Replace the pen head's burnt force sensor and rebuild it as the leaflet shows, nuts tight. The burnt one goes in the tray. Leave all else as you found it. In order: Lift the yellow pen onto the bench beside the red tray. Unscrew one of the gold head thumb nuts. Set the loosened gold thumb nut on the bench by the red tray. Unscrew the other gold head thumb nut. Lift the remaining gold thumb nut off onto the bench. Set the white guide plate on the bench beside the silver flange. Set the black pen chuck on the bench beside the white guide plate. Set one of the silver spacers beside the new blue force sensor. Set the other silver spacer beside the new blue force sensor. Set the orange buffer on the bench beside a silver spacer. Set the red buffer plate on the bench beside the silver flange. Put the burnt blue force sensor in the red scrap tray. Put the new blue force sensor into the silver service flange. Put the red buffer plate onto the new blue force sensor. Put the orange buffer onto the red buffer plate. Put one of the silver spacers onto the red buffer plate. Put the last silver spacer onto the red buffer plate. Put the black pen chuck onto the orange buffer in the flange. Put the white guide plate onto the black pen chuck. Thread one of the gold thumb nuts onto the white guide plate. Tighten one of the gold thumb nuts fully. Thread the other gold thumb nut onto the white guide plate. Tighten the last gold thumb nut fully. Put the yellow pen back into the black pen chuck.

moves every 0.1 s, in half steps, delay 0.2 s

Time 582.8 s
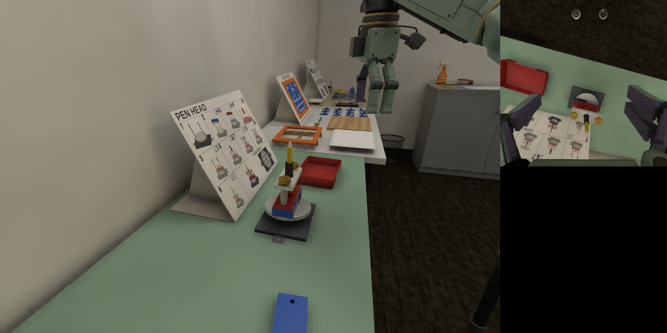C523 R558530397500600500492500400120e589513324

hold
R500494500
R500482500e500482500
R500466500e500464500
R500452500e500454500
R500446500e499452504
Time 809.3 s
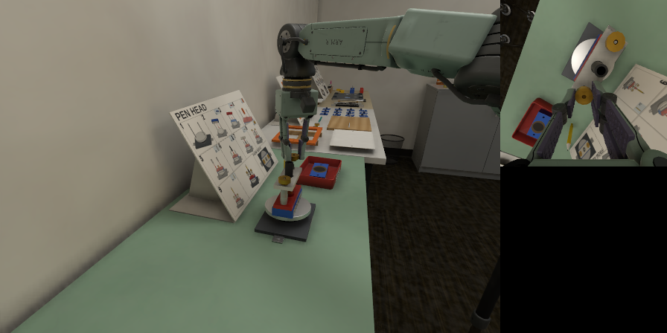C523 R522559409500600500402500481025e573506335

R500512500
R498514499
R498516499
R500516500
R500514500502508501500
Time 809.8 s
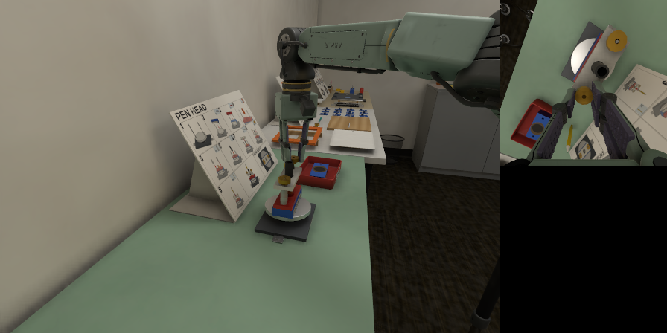C523 R522562409500600500402500481025e573507334

R500506500502550501500
R500500500500594500500e486536492
R498500499500616500500
R498500499500618500500
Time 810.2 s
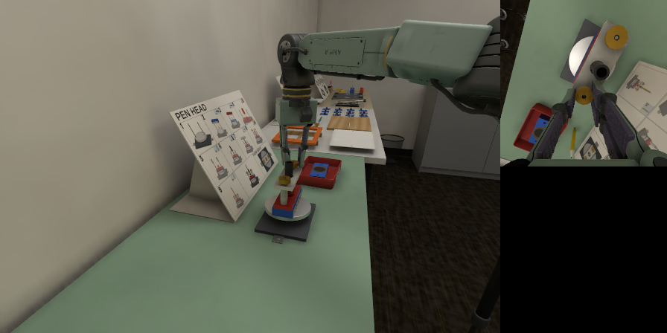C523 R522564409500600500400500496025e572509333

R498500499500618500500
R498500499500620500500
R498500499500620500500
R498500499500620500500
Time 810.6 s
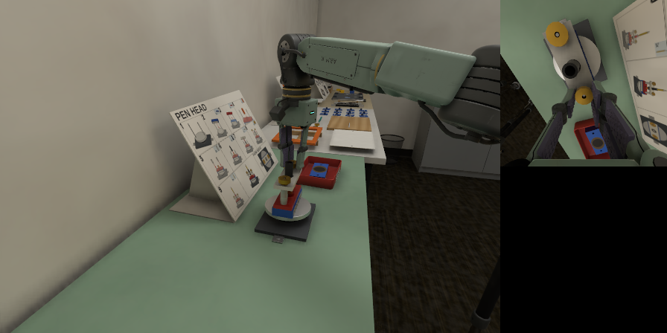C523 R522564408500600500442500581025e568518332

R497500500500620500500
R497500500500620500500e499502502
R497500500500620500500
R497500500500620500500e500498500
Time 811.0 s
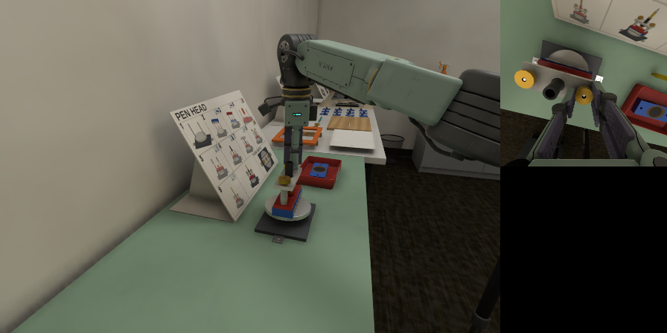C523 R522564408500600500527500596025e567522332

R497500500500618500500e502492501
R499500502500620500500
R499500502500622500500e500500500
R499500502500620500500e502494501
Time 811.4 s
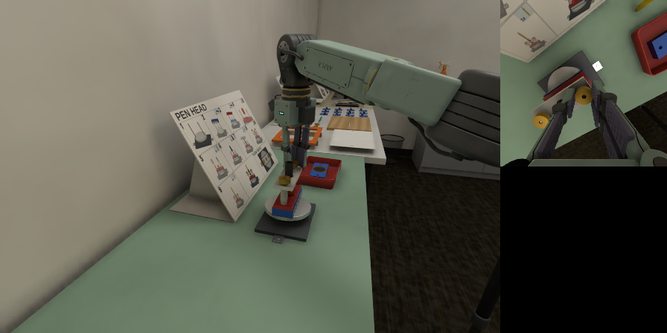C523 R522564408500600500587500550025e567522332

R499500502500618500500
R499500502500622500500e501500498
R499500502500620500500e502492501
R500500503500620500500
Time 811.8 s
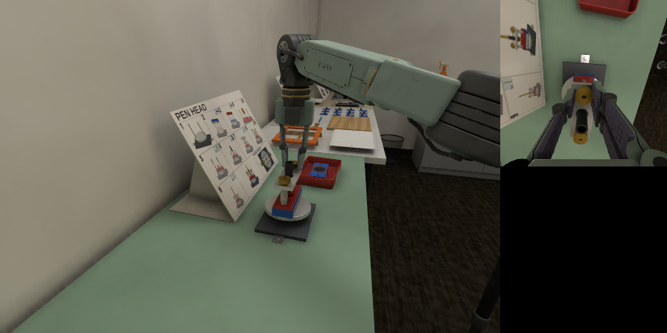C523 R522564409500600500588500453025e567523333

R502500501500622500500e502498497
R502500501500618500500e502492501
R500500500500620500500
R500500500500618500500e501498498
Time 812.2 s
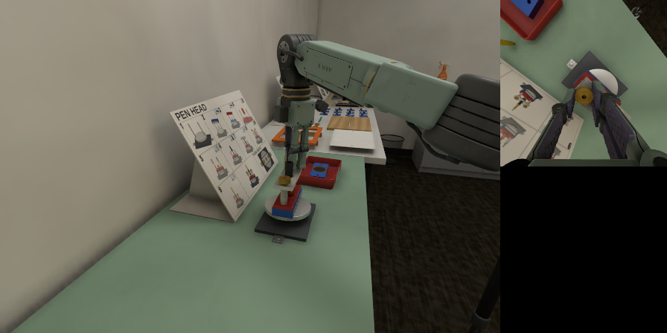C523 R522564409500600500517500402025e567522333

R500500500500620500500
R500500500500612500500
R500500500500572500500
hold
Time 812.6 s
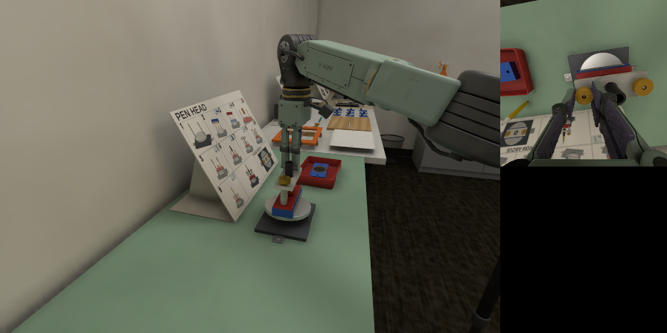C523 R522564409500600500435500424025e566524333

R500500500500504500500
hold
R500500500500500500510
R500500500500500500506
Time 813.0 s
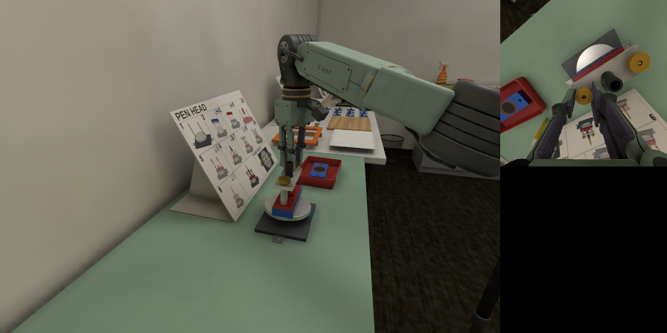C523 R522564409500600500421500439025e566525333

hold
hold
R500500500500492500500
R500500500500450500500e507484498
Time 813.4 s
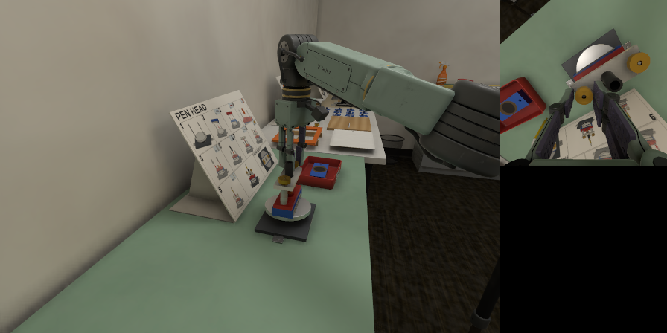C523 R522564409500600500421500439031e566525333

R500500500500406500500
R500500500500384500500
R498500499500382500500
R498500499500382500500
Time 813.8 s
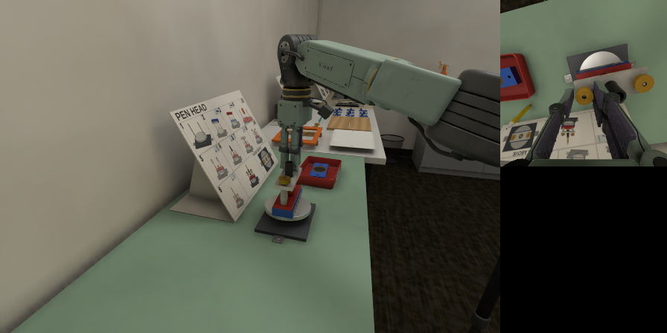C523 R522564409500600500468500405031e567521333

R500498500500378500500
R500500500500378500500e516462502
R498500499500378500500e509478502
R498498499502382501500e503494500
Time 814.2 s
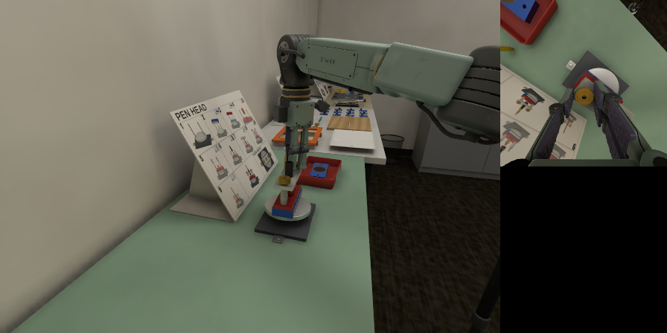C523 R522564409500600500554500416031e570514333

R500500500502380501500e500504497
R500500500500378500500e498504499
R500500500500382500500e500498500
R500500500500378500500e500502500
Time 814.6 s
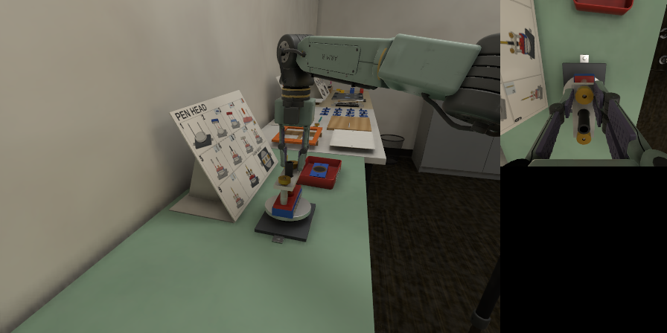C523 R522564408500600500599500488031e570513333

R501500498500380500500
R500500500500380500500e498504499
R500498500500382500500
R500500500500380500500e498504499
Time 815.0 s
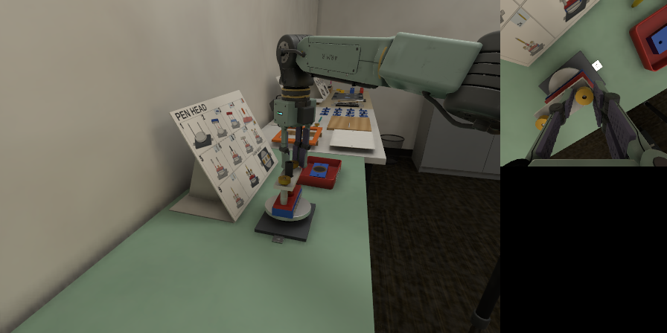C523 R522564408500600500571500571031e570513333

R501498498500380500500e501502498
R502500501500380500500e498508499
R502500501500382500500e500500500
R502500501500380500500e501498498
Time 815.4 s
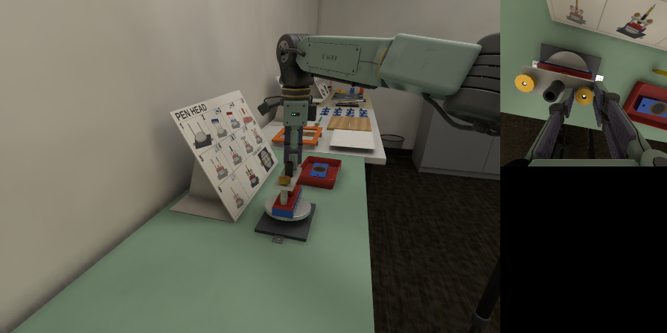C523 R522564408500600500489500599031e570513333

R501500498500386500469e498502499
R500500500500430500500
R500500500500476500500
hold
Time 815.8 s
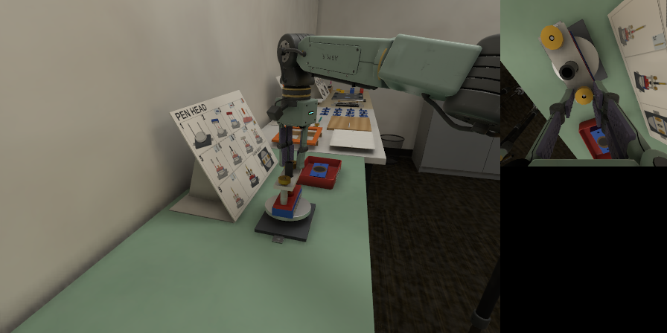C523 R522564409500600500425500566026e570513333

hold
hold
R501500498500508500500
R501500498500550500500
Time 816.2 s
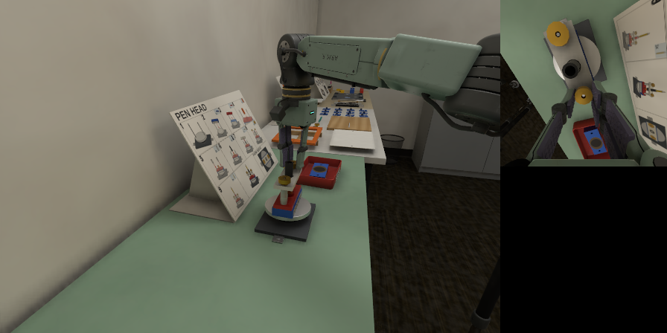C523 R522564409500600500424500564025e570513333

R498500499500594500500
R498500499500616500500
R498500499500622500500
R498500499500620500500e487536500
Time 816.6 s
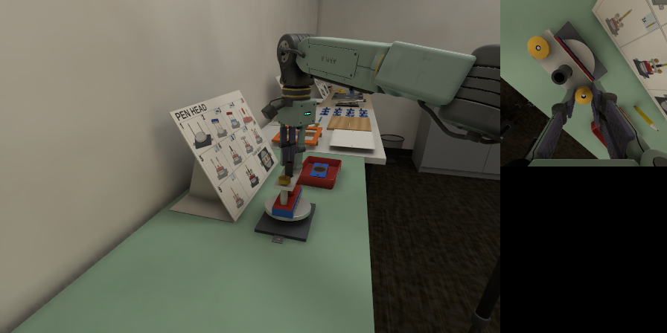C523 R522564409500600500471500596025e569518332

R498500499500622500500
R498500499500622500500e498502503
R498500499500620500500
R497500500500620500500e498508499
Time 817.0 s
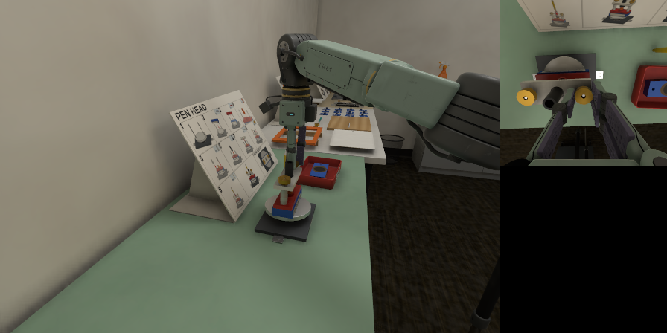C523 R522564409500600500557500582025e567522333

R497500500500620500500e503494500
R497500500502622501500
R497500500500618500500e500506497
R497500500500620500500e502492501
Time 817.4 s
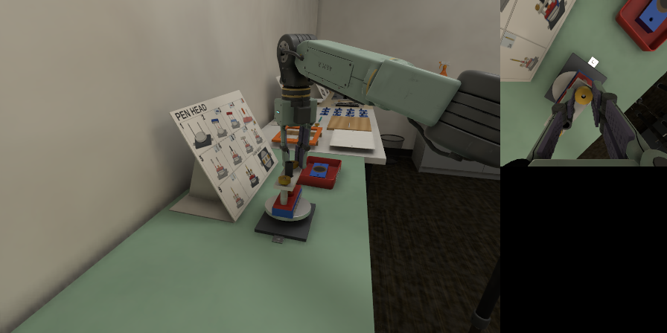C523 R522564408500600500600500507025e567523332

R499500502500620500500
R499500502500620500500e500500500
R499500502500622500500e503494500
R499500502500618500500
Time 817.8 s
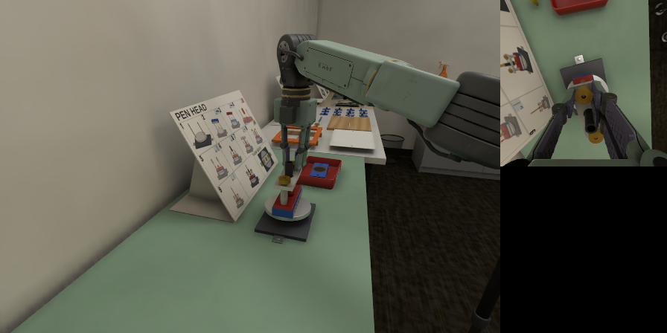C523 R522564408500600500567500426025e567523333

R499500502500620500500e500500500
R500500503500620500500e503492500
R502500501500622500500
R502500501500620500500
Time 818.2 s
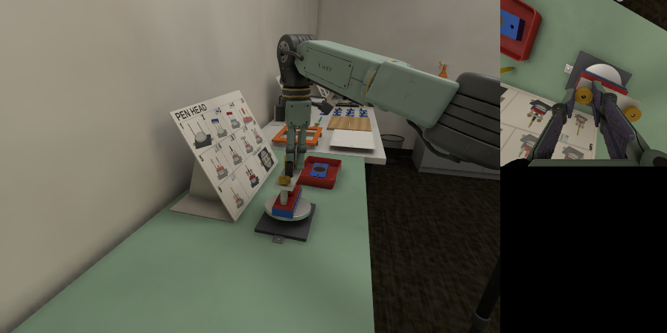C523 R522564409500600500484500401025e567522333

R502500501500612500500
R502500501500570500500
R502500501500526500500
hold
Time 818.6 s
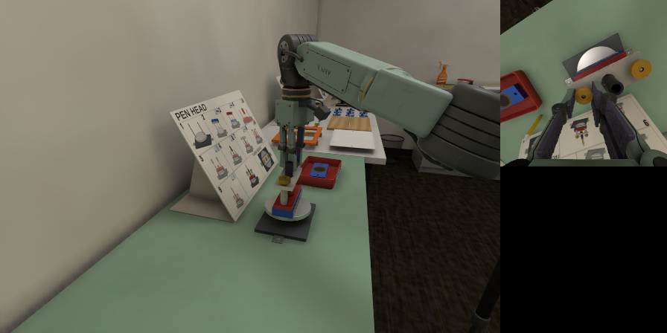C523 R522564409500600500422500438025e565527333

hold
R502500501500500500510
R502500501500500500506
R500500500
